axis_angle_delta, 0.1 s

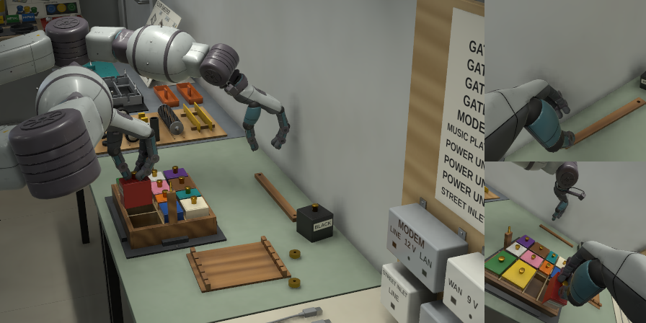R 601 -88 1031, 0 0 -100, 100 -2 0, 6, tips 21 42 153, 34 68 155, 9 69 154. L 985 72 984, 0 0 -100, -100 0 0, 41, tips 22 -27 153, 34 -89 154, 9 -88 155. Base. Camera 363 -1605 1708, 29 87 -40, 95 -32 -2

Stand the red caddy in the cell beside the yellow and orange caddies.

right position: 1.2 3.9 -0.8; rotation: 0.01 -0.09 1.00 0.4; gripper: 0.0; thumb: 0.2 0.5 -0.2; index: -0.1 -0.3 -0.1; middle: 0.0 -0.1 -0.1
left position: 0.0 0.0 0.0; rotation: -0.12 -0.26 0.96 0.2; gripper: 4.1; thumb: 0.0 0.0 0.1; index: 0.0 -0.1 0.0; middle: 0.0 0.0 0.0
base: 0.0 0.0 0.0
